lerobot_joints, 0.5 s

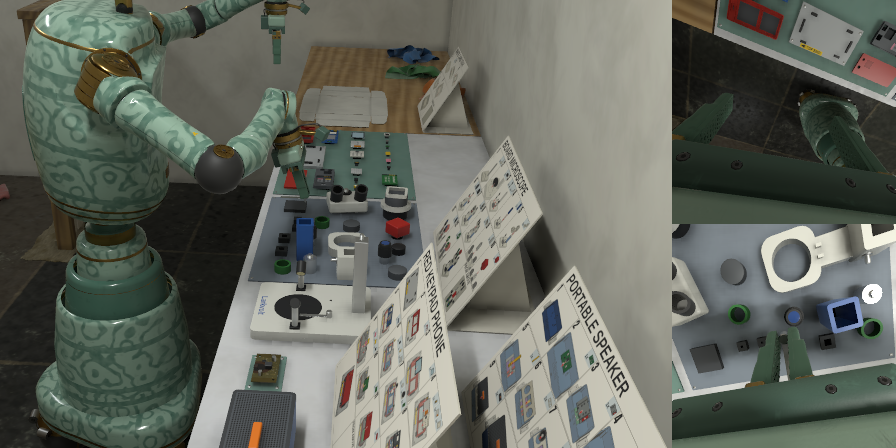R joints 72 41 -71 118 95 -118 116, 485 -172 130, 28 -3 -96, -13 -99 -1, 11. L joints 74 72 -39 100 158 -161 95, 438 457 294, 0 0 -100, 0 -100 0, 110. Torso joints 285. Base. Camera 388 -1740 826, 10 89 -44, 99 -10 3
{"right_j1.pos": 71.7, "right_j2.pos": 41.2, "right_j3.pos": -70.5, "right_j4.pos": 117.6, "right_j5.pos": 95.3, "right_j6.pos": -117.9, "right_j7.pos": 116.2, "right_grip.pos": 10, "left_j1.pos": 74.1, "left_j2.pos": 72.4, "left_j3.pos": -39.2, "left_j4.pos": 100.2, "left_j5.pos": 157.9, "left_j6.pos": -160.5, "left_j7.pos": 94.7, "left_grip.pos": 100, "t1.pos": 285.5, "forward.pos": 0.0, "left.pos": 0.0, "turn_left.pos": 0.0}

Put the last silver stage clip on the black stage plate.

{"right_j1.pos": 69.5, "right_j2.pos": 60.7, "right_j3.pos": -60.7, "right_j4.pos": 114.0, "right_j5.pos": 100.4, "right_j6.pos": -108.7, "right_j7.pos": 90.1, "right_grip.pos": 0, "left_j1.pos": 74.2, "left_j2.pos": 72.4, "left_j3.pos": -39.3, "left_j4.pos": 100.2, "left_j5.pos": 157.9, "left_j6.pos": -160.6, "left_j7.pos": 94.8, "left_grip.pos": 100, "t1.pos": 285.5, "forward.pos": 0.1, "left.pos": 0.1, "turn_left.pos": 0.0}
